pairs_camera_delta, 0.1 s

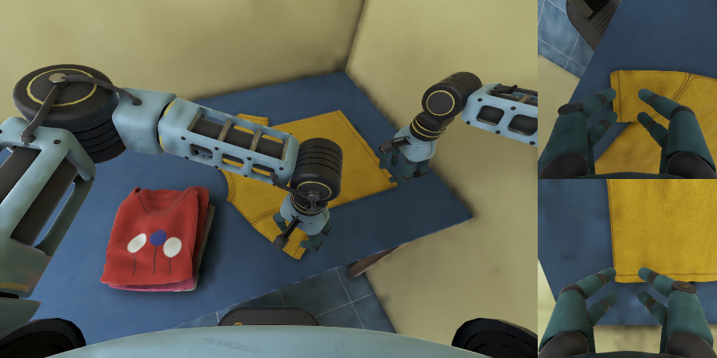R 323 -24 593, 0 56 83, -31 -79 53, 28, tips 19 -22 131, 19 22 131, -19 22 131, -19 -22 131. L 66 111 498, 0 56 83, -80 -50 34, 28, tips 19 21 131, 19 -22 131, -19 -22 131, -19 22 131. Base. Head 0 56. Camera 536, 0 -56 -83

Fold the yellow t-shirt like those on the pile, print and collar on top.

R: position x=+1 y=+4 z=+7 rotation rx=+0.1 ry=+0.0 rz=+0.0 grip=-1 thumb thumb_x=+0 thumb_y=+0 thumb_z=+0 index index_x=+0 index_y=+0 index_z=+0 middle middle_x=+0 middle_y=+0 middle_z=+0 ring ring_x=+0 ring_y=+0 ring_z=+0 | L: position x=+3 y=+8 z=+6 rotation rx=-0.2 ry=-0.3 rz=-1.2 grip=-1 thumb thumb_x=+0 thumb_y=+0 thumb_z=+0 index index_x=+0 index_y=+0 index_z=-1 middle middle_x=+0 middle_y=+0 middle_z=+0 ring ring_x=+0 ring_y=+0 ring_z=+0 | base forward=+0 left=+0 turn_left=+0.0
